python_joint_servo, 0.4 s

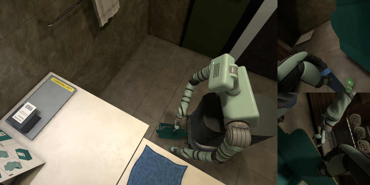R joints 47 23 -69 82 22 -32 -9, 412 40 306, 34 1 -94, 0 100 1, 0, tips 13 34 104, 17 44 105, 4 44 104. L joints 23 16 -24 50 29 -2 11, 393 191 169, -5 -26 -97, -100 3 4, 10, tips 13 -27 104, 19 -49 105, 4 -50 104. Torso joints 17. Base. Camera 651 501 1757, 6 -49 -87, -100 -9 -2
right.servo_j([0.815, 0.401, -1.201, 1.425, 0.387, -0.564, -0.149])
right.gripper.move(0.000)
right.move_thumb(0.013, 0.034, 0.104)
right.move_index(0.017, 0.044, 0.105)
right.move_middle(0.004, 0.044, 0.104)
left.servo_j([0.394, 0.275, -0.421, 0.879, 0.502, -0.027, 0.200])
left.gripper.move(0.010)
left.move_thumb(0.013, -0.027, 0.104)
left.move_index(0.019, -0.049, 0.105)
left.move_middle(0.004, -0.050, 0.104)
torso.move(0.017)
base.move(0.000, 0.000, 0.000)

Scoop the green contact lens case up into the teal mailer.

right.servo_j([0.815, 0.401, -1.201, 1.426, 0.386, -0.567, -0.148])
right.move_thumb(0.015, 0.059, 0.091)
right.move_index(0.016, 0.025, 0.096)
right.move_middle(0.004, 0.037, 0.100)
left.servo_j([0.452, 0.193, -0.317, 0.678, 0.476, 0.130, 0.196])
left.gripper.move(0.000)
left.move_thumb(0.016, -0.048, 0.096)
left.move_index(0.017, -0.034, 0.099)
left.move_middle(0.004, -0.043, 0.101)
